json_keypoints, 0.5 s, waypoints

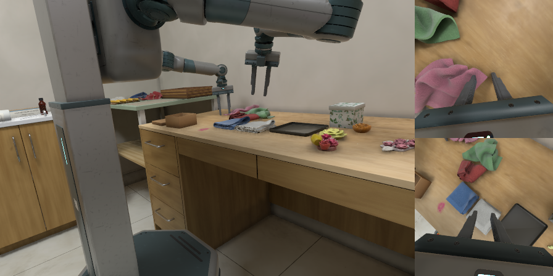R 552 -140 890, 17 30 -94, 52 -84 -18, 40. L 765 317 747, 3 -2 -100, -78 62 -3, 45. Base. Camera -282 -832 962, 60 77 -23, 77 -63 -9
{"right": {"points": [531.9, -176.2, 1002.6, 537.0, -114.7, 895.4, 567.9, -164.9, 884.8]}, "left": {"points": [762.1, 319.4, 866.8, 739.6, 337.0, 745.7, 790.6, 296.3, 747.9]}, "base": [0.0, 0.0, 0.000]}

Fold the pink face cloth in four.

{"right": {"points": [532.2, -176.1, 1002.5, 537.2, -114.6, 895.3, 568.1, -164.8, 884.7]}, "left": {"points": [767.1, 314.5, 863.8, 750.6, 328.2, 742.7, 792.2, 295.0, 745.0]}}
